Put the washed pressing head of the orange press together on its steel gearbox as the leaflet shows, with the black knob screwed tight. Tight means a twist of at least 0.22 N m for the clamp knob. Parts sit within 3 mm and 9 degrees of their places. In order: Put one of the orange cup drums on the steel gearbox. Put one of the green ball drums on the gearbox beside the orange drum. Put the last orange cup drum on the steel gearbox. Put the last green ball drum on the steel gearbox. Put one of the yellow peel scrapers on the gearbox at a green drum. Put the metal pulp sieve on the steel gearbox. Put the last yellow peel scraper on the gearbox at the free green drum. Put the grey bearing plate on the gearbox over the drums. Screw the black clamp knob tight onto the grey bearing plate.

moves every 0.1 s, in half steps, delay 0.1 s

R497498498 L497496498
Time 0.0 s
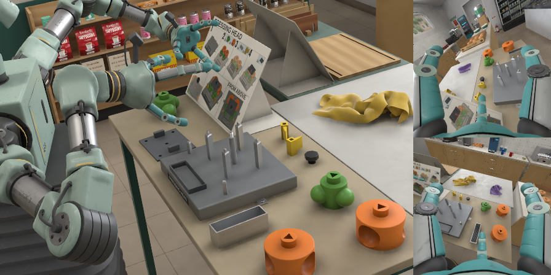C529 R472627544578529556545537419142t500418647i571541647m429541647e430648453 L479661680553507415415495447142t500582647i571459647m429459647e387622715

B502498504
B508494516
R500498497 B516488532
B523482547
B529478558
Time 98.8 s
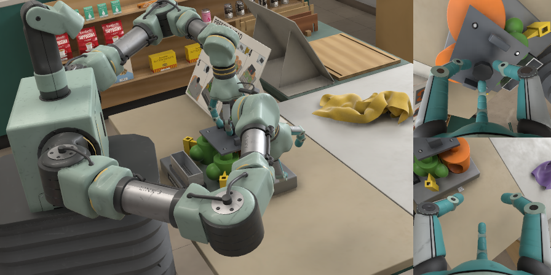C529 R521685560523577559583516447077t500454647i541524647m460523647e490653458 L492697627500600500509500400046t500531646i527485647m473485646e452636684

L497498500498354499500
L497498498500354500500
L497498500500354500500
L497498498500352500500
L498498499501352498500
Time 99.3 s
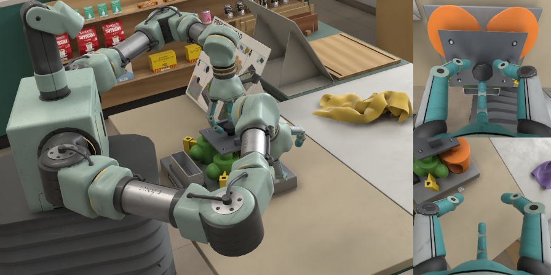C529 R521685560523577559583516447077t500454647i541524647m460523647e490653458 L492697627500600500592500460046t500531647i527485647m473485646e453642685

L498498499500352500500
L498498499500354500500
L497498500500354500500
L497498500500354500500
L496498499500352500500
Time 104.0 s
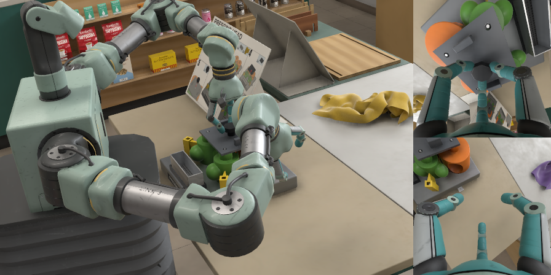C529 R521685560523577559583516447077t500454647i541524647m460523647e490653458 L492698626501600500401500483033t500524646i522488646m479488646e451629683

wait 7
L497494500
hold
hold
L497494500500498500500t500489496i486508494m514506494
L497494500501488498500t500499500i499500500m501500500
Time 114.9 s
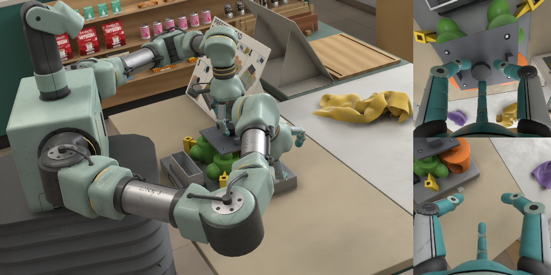C529 R521685560523577559583516447077t500454647i541524647m460523647e490653458 L492698627500600500430500571047t500532647i528484647m473485647e455658683

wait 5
L498498499
hold
hold
L498498499501502498500t500494500i494503500m504502500
L498498499501512498500
L498498499500552500500t500494500i494503500m504502500
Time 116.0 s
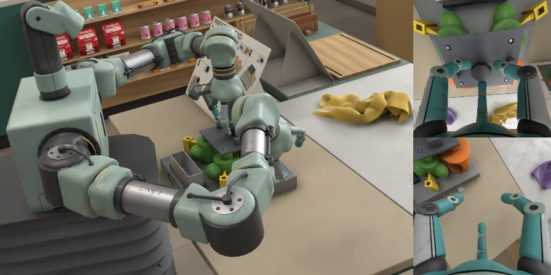C529 R521685560523577559583516447077t500454647i541524647m460523647e490653458 L492698627500600500427500569042t500529647i525486647m474486647e455658683

L497498500500596500500t500494500i499501499m504502500
L497498500500630500500t500499500m504502500
L497498500500642500500t500496498i494504497m504502498
L497498500500646500500t500490495i484510493m513507494
L497498500500646500500t500482492i476514488m522511488
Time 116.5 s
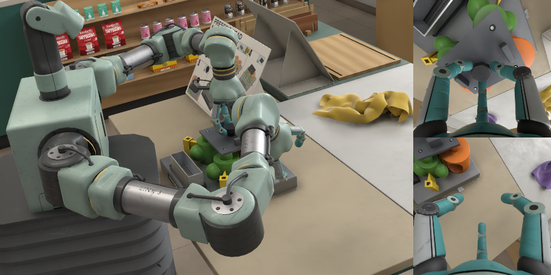C529 R521685560523577559583516447077t500454647i541524647m460523647e490653458 L492698627500600500494500600035t500524647i523486646m477488647e454652684

L497498500500648500500t500480491i473516485m527513485
L496496499500648500500
L496496499500648500500m528511486
L496496499500646500500i475516486
L496496499501646498500m528510485
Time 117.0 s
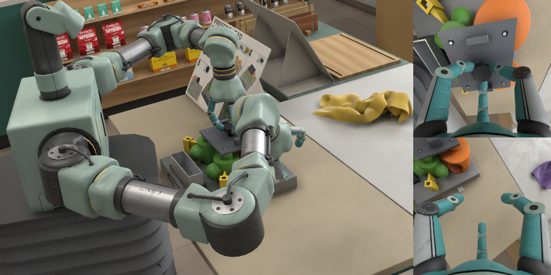C529 R521685560523577559583516447077t500454647i541524647m460523647e490653458 L493698627500600500585500553033t500523646i520487646m476489646e453645685

L496496499501646498500
L494496501500648500500
L494498501502648501500
L494498501502648501500
L494498501500646500500
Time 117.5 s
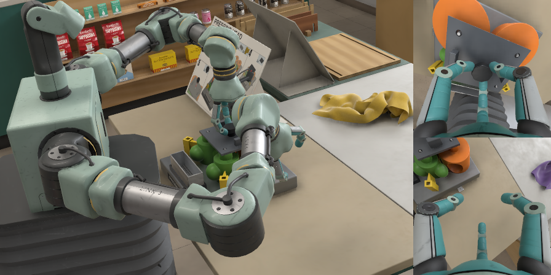C529 R521685560523577559583516447077t500454647i541524647m460523647e490653458 L493698626500600500587500451033t500523646i521488646m477489646e452639684

L495498503500646500500m528509486
L495498503500646500500
L495498503500648500500
L495498503502648501500
L496498505502648501500
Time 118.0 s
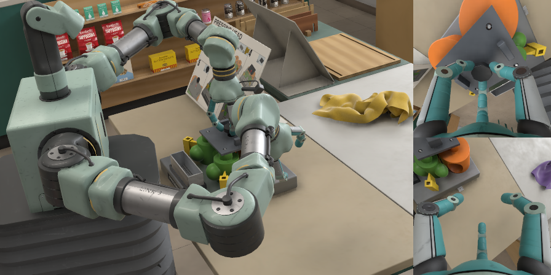C529 R521685559523577559583516447077t500454647i541524647m460523647e490653458 L492698626501600500499500400033t500523646i522488647m478489646e452635684

L498498503502646501500
L498498503500646500500
L498498503500646500500i472513485
L498498503500648500500
L499498502503640500500
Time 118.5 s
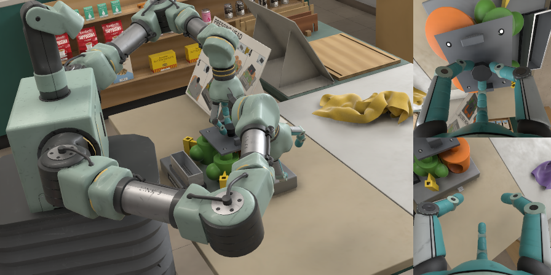C529 R521685560523577559583516447077t500454647i541524647m460523647e490653458 L492698626500600499412500453033t500523646i523488647m479488646e451630684

L499498502503600500500
L499498502503554500500
hold
L499498502500504500500
hold
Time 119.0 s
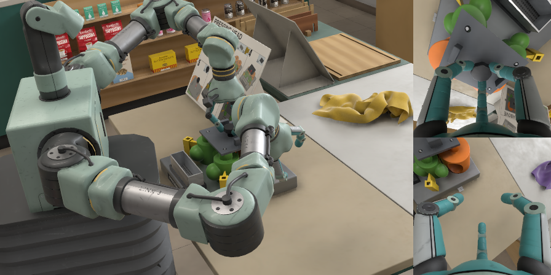C529 R521685560523577559583516447077t500454647i541524647m460523647e490653458 L492698626500600500400500506033t500523646i522488647m479488646e451629683

hold
L499496502500496500500t500490496i485507494m514506494
L499496502500486500500t500501500i499500500m501500500
L499496502501446498500t500502500i501499500m499499500
L500496500501404498500t500502500i501499500m498499500
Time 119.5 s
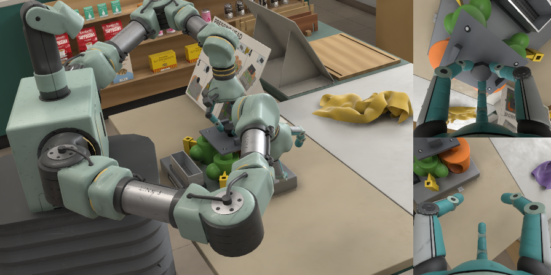C529 R521685560523577559583516447077t500454647i541524647m460523647e490653458 L492698627500600499400500502036t500525647i524488647m478487646e451629683

L498498499500370500500t500503500i502498500m496499500
L498498499500358500500t500505499i503497499m496498500
L498498499500354500500t500506500m497498500
L497498500500354500500t500503500i501499499m498499500
L497498500500352500500
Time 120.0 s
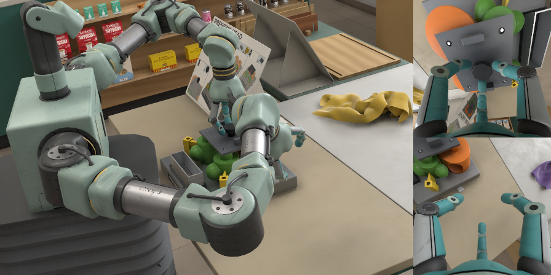C529 R521685560523577559583516447077t500454647i541524647m460523647e490653458 L492698627500600500439500421046t500531646i528484647m474485646e451633684

L497498500500352500500
L498498499500352500500
L498498499500354500500
L498498499498354499500
L498496499500352500500
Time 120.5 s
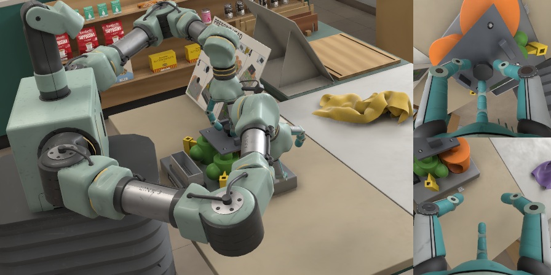C529 R521685560523577559583516447077t500454647i541524647m460523647e490653458 L492698627500600500540500408047t500532646i527485646m473485646e452638684

L496498499500352500500
L496498499500352500500
L496498499501354498500
L498498499500354500500
L498496499500354500500
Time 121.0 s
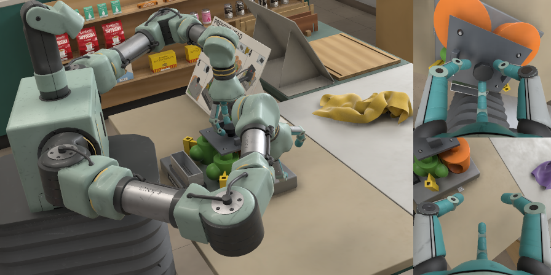C529 R521685560523577559583516447077t500454647i541524647m460523647e490653458 L492698627500600500600500492047t500532646i527485646m473485646e453644685

L498498499500354500500
L498498499500352500500
L498498499500352500500
L498498499500352500500
L498498499500354500500
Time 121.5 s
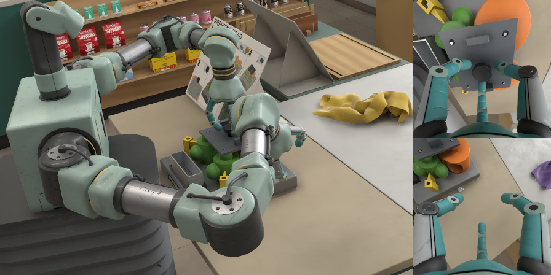C529 R521685560523577559583516447077t500454647i541524647m460523647e490653458 L492698627500600500555500583047t500532646i527485646m473485646e454650684

L498498499500354500500
L498496499500354500500
L497498500500352500500
L497498500500360500500
L497498500500400500500
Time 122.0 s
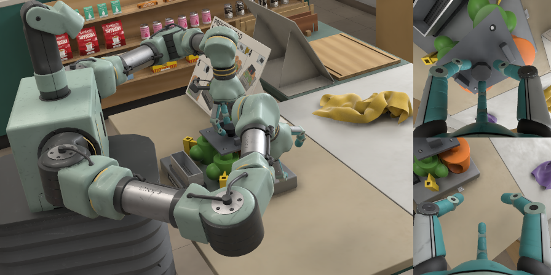C529 R521685560523577559583516447077t500454647i541524647m460523647e490653458 L492698627500600500453500588047t500532646i527485646m473485646e455657683

hold
hold
hold
hold
L498498499501502498500t500496500i497501500m503502500
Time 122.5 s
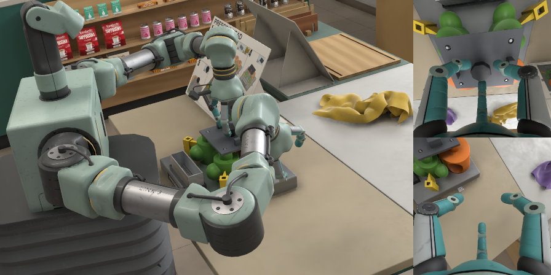C529 R521685560523577559583516447077t500454647i541524647m460523647e490653458 L492698627500600500427500568047t500532646i527485646m473485646e455659683

L498498499501512498500i496502500m504502500
L498498499500552500500t500496500
L497498498500596500500t500496500i496502500m504502500
L497498500500630500500t500496500m504502500
L496498499500642500500t500496500i501500500m501501500
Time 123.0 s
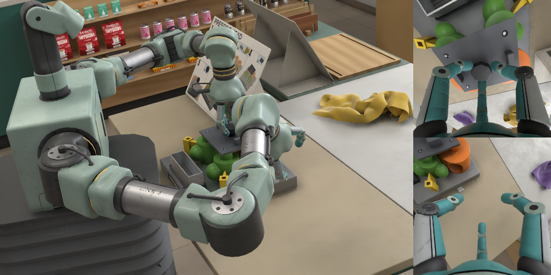C529 R521685560523577559583516447077t500454647i541524647m460523647e490653458 L492698627500600500463500593037t500525647i523486647m477487647e455655684

L497498500500646500500t500497499i496503498m505502498
L496498499500646500500t500490496i486509494m516507493
L497498498500648500500t500483492i477514488m525512487
L496496499500648500500t500481491i476515487m528513485
L496496499500648500500i477514487
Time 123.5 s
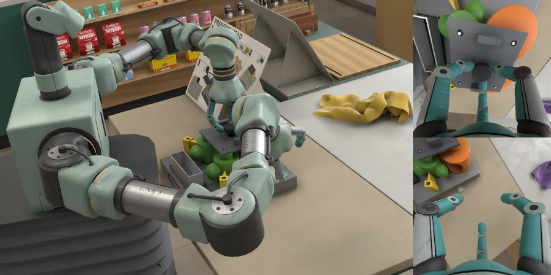C529 R521685560523577559583516447077t500454647i541524647m460523647e490653458 L493698627500600500564500577033t500523646i521488646m477489646e453648685

L496496499500646500500m527511485
L496496499500646500500i477513487
L494496501501646498500
L494496501501648498500
L494496501502648501500
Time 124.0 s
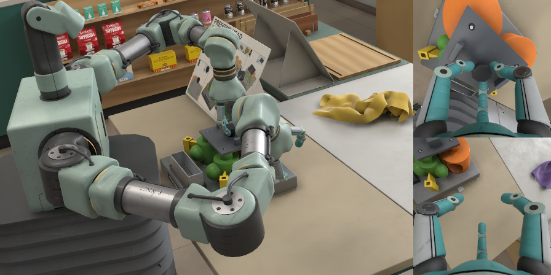C529 R521685560523577559583516447077t500454647i541524647m460523647e490653458 L493698626501600500598499481033t500523646i521488646m478489646e452642685

L496496502502648501500
L496496502502646501500
L495496503500646500500m527510486
L495496503500646500500
L495498503500646500500
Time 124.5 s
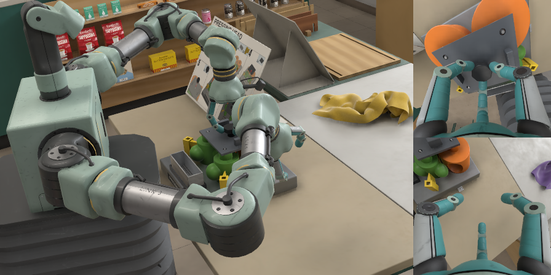C529 R521685560523577559583516447077t500454647i541524647m460523647e490653458 L492698626500600500530500405033t500524646i522488646m478489646e452637684

L498496503500648500500
L498496503500648500500
L498496503501648498500i475511487
L498496503501646498500
L498496503501646498500
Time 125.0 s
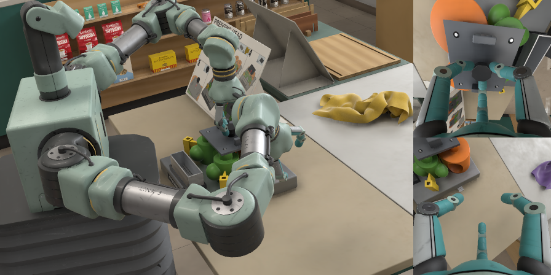C529 R521685560523577559583516447077t500454647i541524647m460523647e490653458 L492698626500600500431500428033t500523646i522488646m479489646e451632684

L498496503502646501500
L499496502502640501500
L499496502500600500500
L499496502501554498500
hold
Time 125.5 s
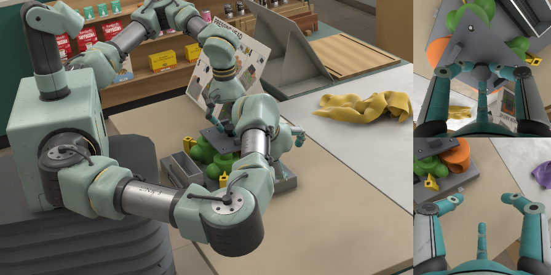C529 R521685560523577559583516447077t500454647i541524647m460523647e490653458 L492698626500600500400500504033t500523646i522487646m478489646e451629683

Lm528509486
L499496502500502500500
hold
hold
hold
L500496503500496500500t500491496i487507494m515505494
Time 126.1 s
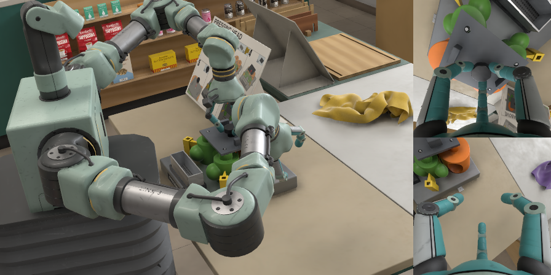C529 R521685560523577559583516447077t500454647i541524647m460523647e490653458 L492698626500600500400500506033t500523646i522486646m478489646e451629683

L500496503500486500500t500499500i499500500m501500500
L499496502500450500500t500501500i501499500m499499500
L499496502501408498500t500502500i501498500m498499500
L500498500501378498500t500503500i502498500m497499500
L500498500500364500500t500505500i503498500m496498500
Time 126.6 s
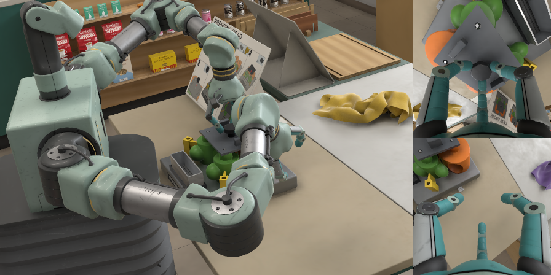C529 R521685560523577559583516447077t500454647i541524647m460523647e490653458 L492698627500600500406500465039t500526646i525484646m476487646e451630683

L498498499498362499500t500506500i503499500m497498500
L497498500498360499500i501500500m498498500
L497496498500362500500t500502500
L497496498500362500500
L498498499500362500500
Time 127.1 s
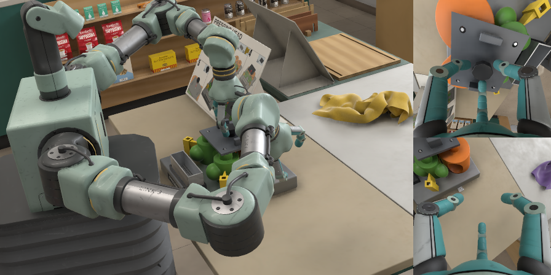C529 R521685560523577559583516447077t500454647i541524647m460523647e490653458 L492698627500600500480500402047t500532646i527484646m473485647e452635684

L497498500500360500500
L497498500500360500500
L497498500500360500500
L498498499500362500500
L498498499500362500500
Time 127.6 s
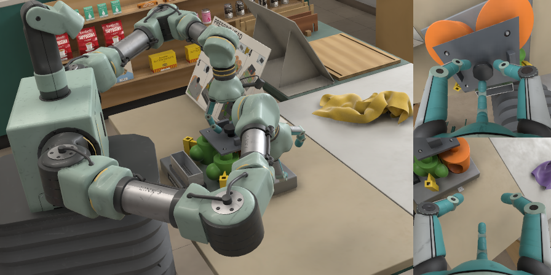C529 R521685560523577559583516447077t500454647i541524647m460523647e490653458 L492698627500600500573500431047t500532646i527484646m473485647e452640685

L498498499500362500500
L498498499501360498500
L497498500500360500500
L498498499500362500500
L498498499500362500500
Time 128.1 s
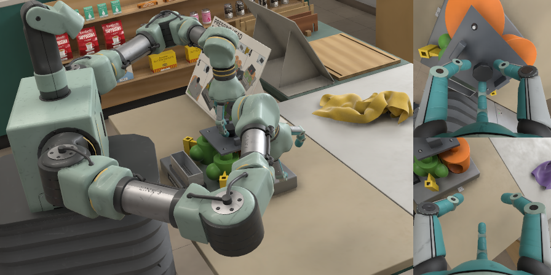C529 R521685560523577559583516447077t500454647i541524647m460523647e490653458 L492698627500600500597500525047t500532646i527484646m473485647e453645685

L497498498500368500500
L498496499500406500500
L497496500500450500500
L497498500
hold
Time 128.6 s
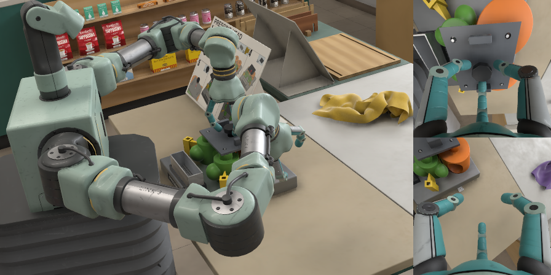C529 R521685560523577559583516447077t500454647i541524647m460523647e490653458 L492698627500600500565500576047t500532646i527484646m473485647e453649685

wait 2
L498498499500502500500t500495500i496503500m505502500
L498498499500510500500
L498498499500532500500t500495500i496503500
L498498499500558500500t500496500i496503500m501500500
L497498500500576500500t500496500i496502500m500500499
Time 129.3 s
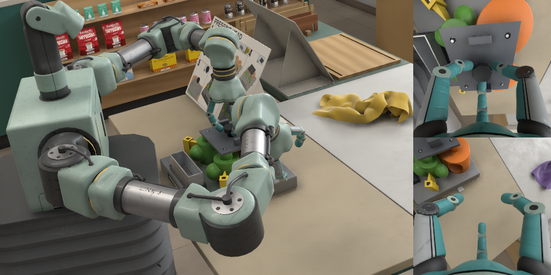C529 R521685560523577559583516447077t500454647i541524647m460523647e490653458 L492698627500600500572500569038t500526646i523487647m476486647e453648685

L497498500501584498500t500499500i499500500m502501500
L497496500501586498500t500493497i491506495m512507495
L497498498500588500500t500485493i482512490m522512490
L497498498500588500500t500483492i480513489m525512488
L497496498500588500500t500482492i480516488m528510487
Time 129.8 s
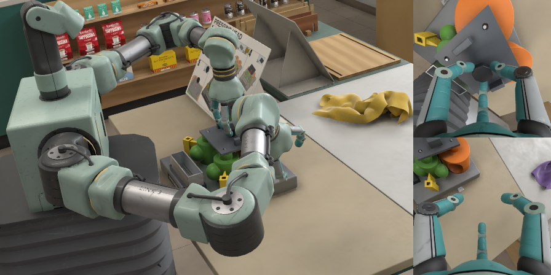C529 R521685560523577559583516447077t500454647i541524647m460523647e490653458 L492699627500600500599500516033t500524646i519486646m475490646e453644685

L496496499500588500500t500481491i480517487m529509486
L497496498500584500500
L497496498500570500500i482518487m531506485
L495496496500552500500i484520488m532504486
L496496499500486500500i485522488m532503486
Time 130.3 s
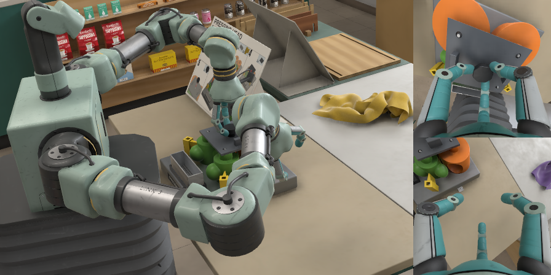C529 R521685560523577559583516447077t500454647i541524647m460523647e490653458 L493699627501600500592499460033t500524646i516484645m474493646e452641685

L496496499500470500500i485523487m533502485
Li486524487
hold
hold
Lt500488495i488513493m517506493
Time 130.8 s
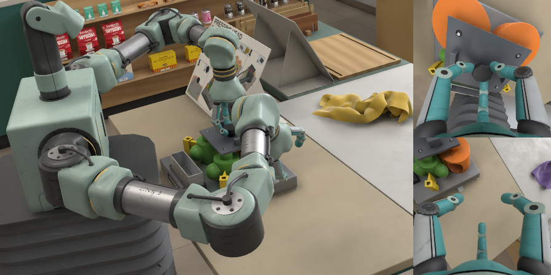C529 R521685560523577559583516447077t500454647i541524647m460523647e490653458 L493699627500600500595500470033t500524646i519486646m476490646e452642685

Lt500498499i498502499m503501499
L497494500t500501500i501499500m499499500
L497490500t500502500i502499500m499498500
L497472500t500503500i503499500m498497500
L495456506t500506500i506497500m496496500
L484448530501500496500t500507500i508497500m495494500
